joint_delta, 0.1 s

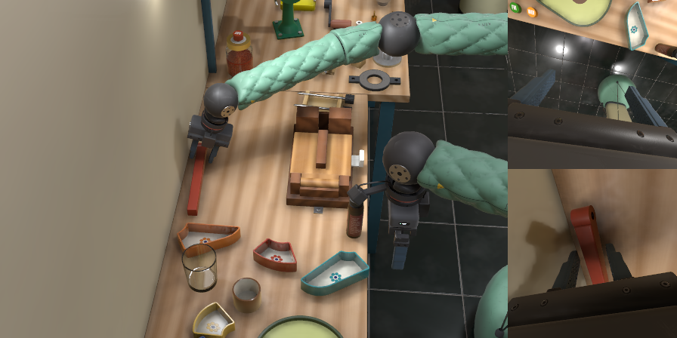R joints 91 3 -102 36 -89 67 -58, 1130 2 31, 32 2 -95, -95 -5 -32, 42. L joints -13 123 22 106 122 -87 25, 651 512 355, 0 0 -100, 0 -100 0, 110. Torso joints 536. Base. Camera 780 1381 1420, 10 -69 -72, -99 -11 -4

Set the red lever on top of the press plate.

R497497497496496495500500 L501500500501500500500500 B500500500
